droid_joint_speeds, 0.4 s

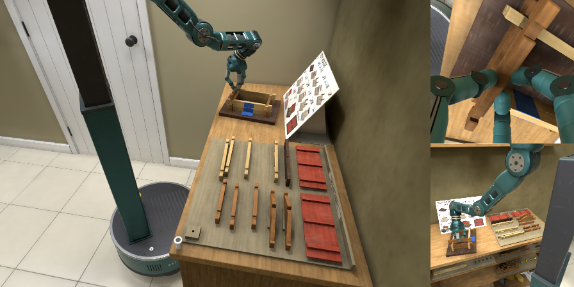R joints -3 35 48 28 -109 49, 515 72 117, 3 -1 -100, 73 -68 3, 17, tips 0 -15 152, 15 9 152, -16 9 152. Torso joints 840. Base. Camera -66 -976 704, 32 72 -62, 91 -41 0

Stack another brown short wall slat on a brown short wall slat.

[0.03, 0.09, -0.31, 0.01, 0.14, -0.13, 0.98, 0.000, 0.000, 0.000, 0.000, 0.000, 0.000, 0.000, 0.000, 0.000, 0.000, 0.000, 0.000, 0.000]
